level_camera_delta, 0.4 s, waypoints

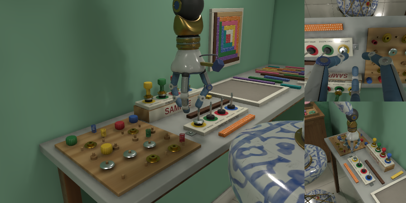R 89 228 648, 1 100 0, -98 1 -21, 39, tips 0 -27 147, 24 14 147, -24 14 146. Base. Camera 314, -1 32 95, 100 4 0

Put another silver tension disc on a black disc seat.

R420511432500505500501i500499500m499500500 B500500500
